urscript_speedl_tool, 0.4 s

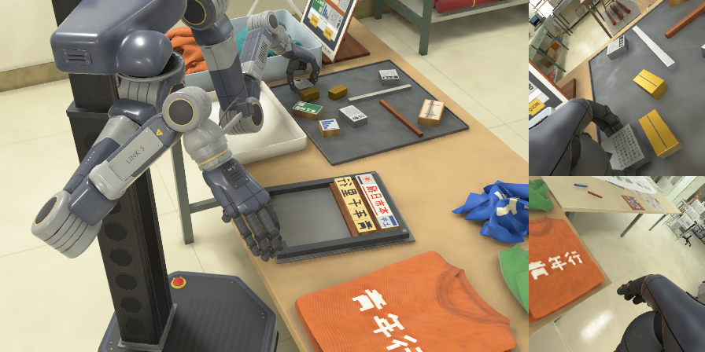R -54 797 911, 0 100 0, 72 0 -69, 96, tips 15 -12 123, 21 106 124, 4 106 125, -13 107 122, -28 104 102. L 72 1035 1841, 0 100 0, -89 0 -45, 46, tips 15 -16 124, 24 -76 125, 6 -76 125, -9 -40 61, -21 -40 55. Base. Camera 1063, -2 60 80, 100 4 0

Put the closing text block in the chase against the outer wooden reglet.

speedl(in_tool([0.000, 0.000, 0.000, 0.00, 0.00, 0.00]), a=5) # right
rq_move(0) # right
set_thumb([0.000, 0.000, 0.000]) # right
set_index([0.000, 0.000, 0.000]) # right
set_middle([0.000, 0.000, 0.000]) # right
set_ring([0.000, 0.000, 0.000]) # right
set_little([0.000, 0.000, 0.000]) # right
speedl(in_tool([0.000, 0.000, -0.021, 0.00, 0.00, 0.00]), a=5) # left
rq_move(174) # left
set_thumb([0.000, 0.000, 0.000]) # left
set_index([0.000, 0.000, 0.000]) # left
set_middle([0.000, 0.000, 0.000]) # left
set_ring([-0.001, -0.001, -0.006]) # left
set_little([-0.001, 0.000, -0.003]) # left
set_base([0.000, 0.000, 0.000])
